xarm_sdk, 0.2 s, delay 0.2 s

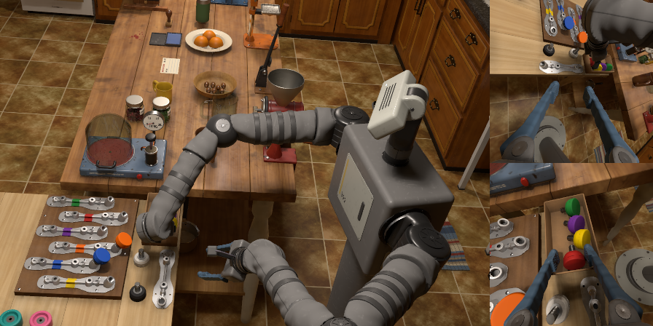R 589 -258 -11, -13 -65 -75, -98 22 -2, 54. L 484 10 122, 40 -58 -70, -45 -80 40, 53. Camera 712 994 1346, -22 -73 -65, -97 21 9
right.set_servo_cartesian([589.4, -257.6, -11.3, -178.8, -41.2, -103.2])
right.set_gripper_position(372)
left.set_servo_cartesian([484.4, 9.9, 121.8, 150.1, -35.8, -10.9])
left.set_gripper_position(366)

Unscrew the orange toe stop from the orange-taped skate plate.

right.set_servo_cartesian([600.5, -248.6, 37.0, -168.3, -37.1, -116.2])
left.set_servo_cartesian([484.4, 10.0, 121.8, 150.1, -35.8, -10.9])
